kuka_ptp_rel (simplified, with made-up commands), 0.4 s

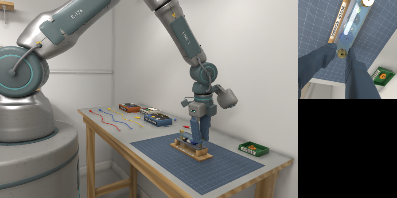R joints 15 40 103 9 29 58, 605 -131 74, 16 3 -99, 97 17 17, 25. Torso joints 243. Base. Camera 35 -643 344, 52 84 -17, 85 -52 4

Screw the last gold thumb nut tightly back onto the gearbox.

PTP_REL {A1 1.46, A2 2.12, A3 -4.53, A4 5.04, A5 10.08, A6 -53.48}
